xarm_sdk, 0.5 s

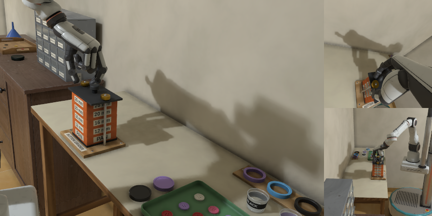R 367 509 1001, 0 0 -100, 90 -44 0, 37, tips 21 37 176, 34 95 178, 10 96 179, -14 57 92, -31 56 81. Base. Camera 179 -520 1331, 40 84 -38, 92 -39 9
arm.set_servo_cartesian([367.2, 509.3, 1000.6, 179.9, 0.2, 63.6])
arm.set_gripper_position(228)
arm.move_thumb(20.8, 37.3, 176.3)
arm.move_index(33.9, 94.6, 177.6)
arm.move_middle(9.5, 95.7, 178.5)
arm.move_ring(-14.4, 57.1, 91.5)
arm.move_little(-30.8, 56.5, 81.2)
base.move(0.0, 0.0, 0.0)

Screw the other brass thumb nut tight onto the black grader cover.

arm.set_servo_cartesian([366.8, 508.9, 1004.6, 180.3, -0.1, 106.2])
arm.set_gripper_position(227)
arm.move_thumb(20.4, 37.4, 176.3)
arm.move_index(33.9, 95.1, 177.7)
arm.move_middle(9.5, 95.8, 178.5)
arm.move_ring(-14.4, 57.2, 93.3)
arm.move_little(-30.0, 55.6, 83.5)
base.move(-0.1, 0.2, 0.0)
